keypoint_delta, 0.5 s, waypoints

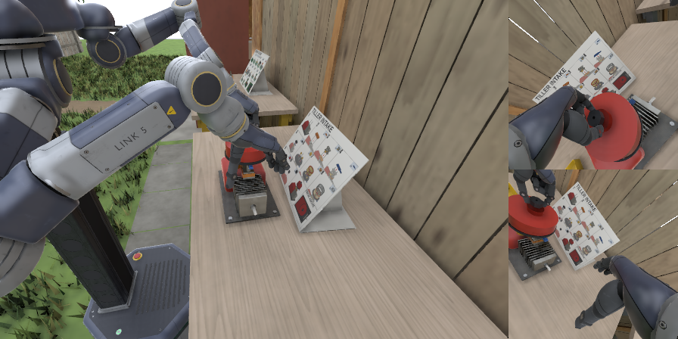R 1 285 407, 0 100 1, 80 0 60, 96, tips 15 -12 123, 21 106 124, 4 107 126, -13 107 122, -28 105 102. L -22 325 711, 0 100 1, -100 0 9, 15, tips 16 -26 124, 15 -69 125, 6 -43 67, -10 -41 60, -21 -40 54. Base. Camera 606, 1 56 83, 100 -1 0

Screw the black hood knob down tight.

R500500500t501500500i500500501m500501499r500500500l500500500 L499499501520500507482499488t499486496i502516496m500499497r500499497l500500498 B500500500
